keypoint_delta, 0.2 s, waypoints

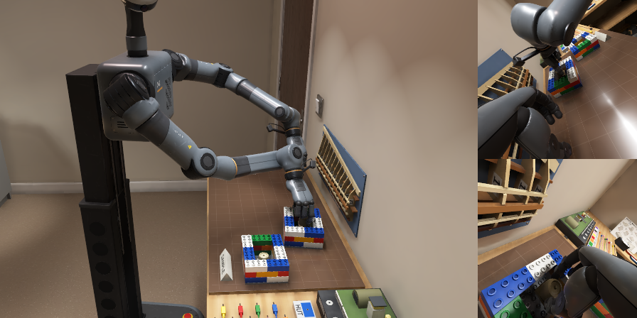R 234 740 1198, 0 100 0, 27 -1 -96, 17, tips 17 23 124, 25 68 125, 6 45 65, -13 42 58. L 229 686 1468, 1 100 -1, -27 1 96, 42, tips 16 -18 124, 26 -76 124, 6 -76 125, -13 -40 67. Base. Camera 825, 1 40 92, 100 -2 0

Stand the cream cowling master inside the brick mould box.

R499519500505500486496500514t502507499i499493498m500500500r500500500 L500500500499500505501500496t500500500i499501500r500500500 B500500500
